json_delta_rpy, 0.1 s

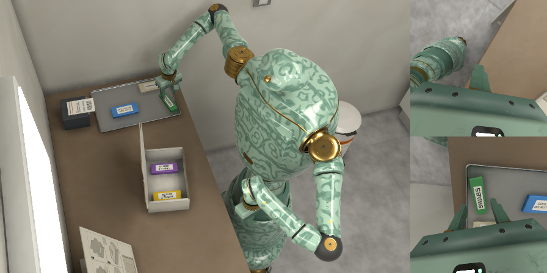R 212 -496 75, 1 0 -100, 100 4 1, 52. L 318 223 151, 1 9 -100, 100 0 1, 0. Base. Camera 936 702 1705, -36 -46 -81, -83 56 5

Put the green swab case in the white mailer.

{"right": {"position": {"x": 1.1, "y": -1.3, "z": -7.3}, "rotation": {"roll": 0.0, "pitch": 0.0, "yaw": -1.0}}}
